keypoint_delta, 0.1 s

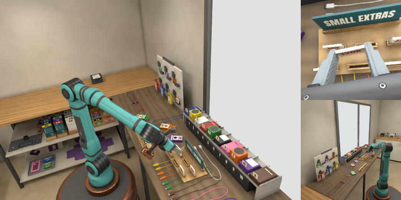R 61 839 938, 60 75 27, 41 0 -91, 45. Camera 1759, -5 48 88, 99 11 0

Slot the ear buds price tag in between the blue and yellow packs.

R451475520459500526485500557
